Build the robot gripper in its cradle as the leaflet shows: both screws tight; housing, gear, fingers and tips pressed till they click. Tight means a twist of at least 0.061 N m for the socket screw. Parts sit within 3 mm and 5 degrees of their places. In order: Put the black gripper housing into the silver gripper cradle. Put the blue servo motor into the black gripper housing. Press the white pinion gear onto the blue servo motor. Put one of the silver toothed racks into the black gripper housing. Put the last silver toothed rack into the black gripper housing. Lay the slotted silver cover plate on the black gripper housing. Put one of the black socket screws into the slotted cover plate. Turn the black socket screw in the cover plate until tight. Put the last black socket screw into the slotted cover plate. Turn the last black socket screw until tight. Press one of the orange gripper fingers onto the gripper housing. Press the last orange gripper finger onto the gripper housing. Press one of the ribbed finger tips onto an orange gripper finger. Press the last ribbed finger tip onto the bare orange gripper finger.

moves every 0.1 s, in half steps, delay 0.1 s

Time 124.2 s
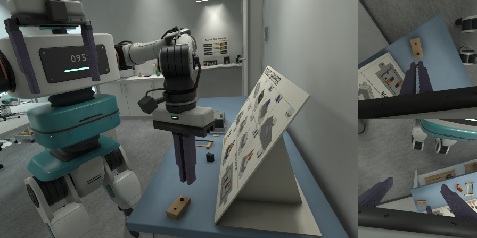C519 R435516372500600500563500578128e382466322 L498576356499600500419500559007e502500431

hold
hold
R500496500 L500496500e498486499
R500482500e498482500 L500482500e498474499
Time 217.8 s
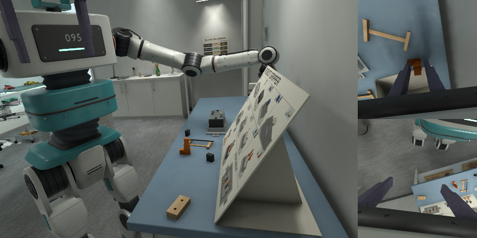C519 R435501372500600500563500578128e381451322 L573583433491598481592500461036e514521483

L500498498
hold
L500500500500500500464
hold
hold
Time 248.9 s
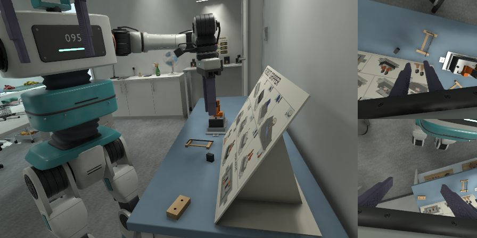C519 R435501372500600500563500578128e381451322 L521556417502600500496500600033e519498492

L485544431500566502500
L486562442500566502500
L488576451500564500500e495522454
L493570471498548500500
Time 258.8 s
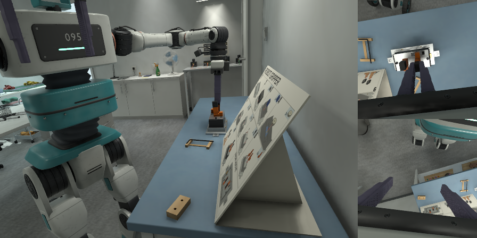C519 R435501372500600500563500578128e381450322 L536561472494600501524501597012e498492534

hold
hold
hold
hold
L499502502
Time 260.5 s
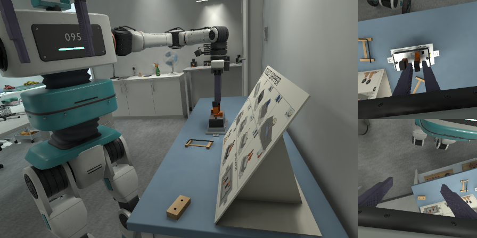C519 R435501372500600500563500578128e381450322 L537560472495600501524501597025e498492534

L498454500500500498500
L495438497
L484424494500500498500
L469422491501500498500
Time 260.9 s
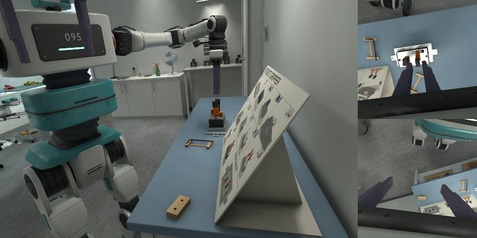C519 R435501372500600500563500578128e381450322 L535547472496600500524501597025e498491535

L448438488501500498500
L430458482500500498500
L419480479500500498500
L416498477500500498500
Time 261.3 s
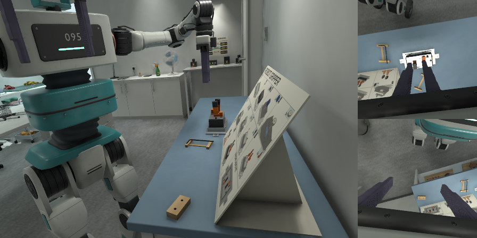C519 R435501372500600500563500578128e381450322 L523537469499600500524500597025e497490536

L434510481
L456512488
L478510495
hold
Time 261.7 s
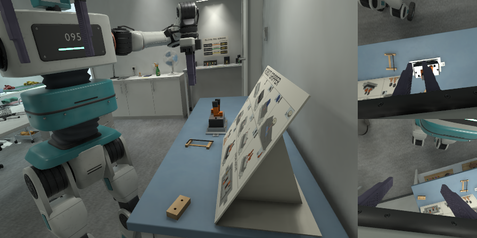C519 R435501372500600500563500578128e381450322 L510539466500600500525500597025e495489537

hold
hold
hold
hold
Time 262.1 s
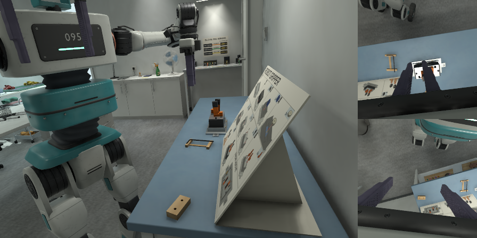C519 R435501372500600500563500578128e381450322 L510539466499600500525500597025e495489537

hold
hold
hold
hold
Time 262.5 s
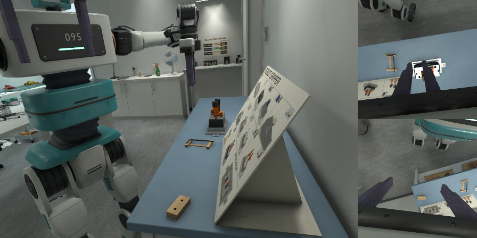C519 R435501372500600500563500578128e381450322 L510539466499600500525500597025e495489537

hold
hold
hold
hold
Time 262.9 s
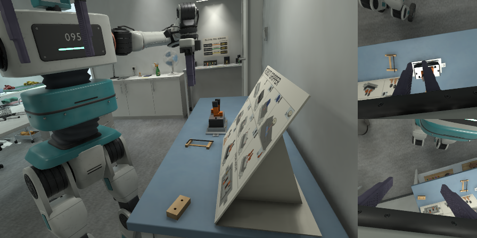C519 R435501372500600500563500578128e381450322 L510539466499600500525500597025e495489537

done
